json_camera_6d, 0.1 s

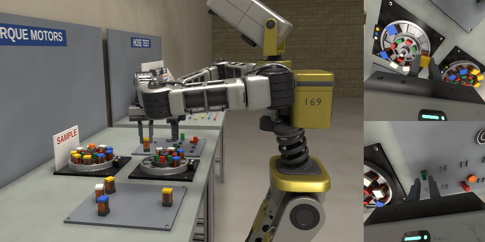R -28 71 1415, 2 98 20, 18 -20 96, 21. L -126 66 1187, 2 98 20, -99 5 -13, 22. Base. Camera 422, -2 -98 -21
{"right": {"position": [-0.028, 0.071, 1.415], "rotation": [-0.984, -0.016, 0.177, 0.177, -0.204, 0.963], "gripper": 0.021}, "left": {"position": [-0.126, 0.066, 1.187], "rotation": [0.141, 0.199, -0.970, -0.990, 0.049, -0.134], "gripper": 0.022}, "base": [0.000, 0.000, 0.000]}

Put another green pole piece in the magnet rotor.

{"right": {"position": [-0.028, 0.071, 1.415], "rotation": [-0.983, -0.017, 0.181, 0.180, -0.205, 0.962], "gripper": 0.021}, "left": {"position": [-0.130, 0.068, 1.201], "rotation": [0.167, 0.198, -0.966, -0.986, 0.054, -0.160], "gripper": 0.000}, "base": [0.000, 0.000, 0.000]}
